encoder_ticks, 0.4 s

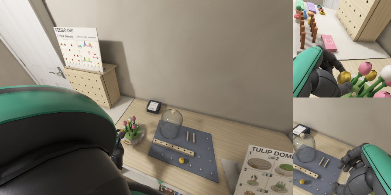R joints 54 65 -34 118 -87 74 -151, 420 -161 480, -18 38 -91, 91 42 -1, 30, tips 15 24 125, 21 69 126, 4 70 125, -12 70 122, -28 72 109. L joints -51 13 3 121 120 60 -12, 230 429 133, 79 29 -55, 34 -94 -1, 10, tips 16 -30 124, 16 -65 125, 7 -45 63, -10 -42 56, -22 -42 51. Torso joints 424. Base. Head 42 38. Camera 66 58 716, 58 53 -62, 67 -74 0
2659,2786,1665,3391,1061,2886,333,30,15,24,125,21,69,126,4,70,125,-12,70,122,-28,72,109,1466,2195,2085,3421,3411,2732,1916,10,16,-30,124,16,-65,125,7,-45,63,-10,-42,56,-22,-42,51,424,0,0,2048,2526,2481

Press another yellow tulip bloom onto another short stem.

2659,2785,1665,3391,1061,2886,333,30,15,24,125,21,69,126,4,69,125,-12,70,122,-28,72,109,1476,2194,2084,3417,3414,2736,1907,0,17,-41,121,17,-56,123,7,-45,63,-10,-41,57,-21,-42,51,424,0,0,2048,2525,2481
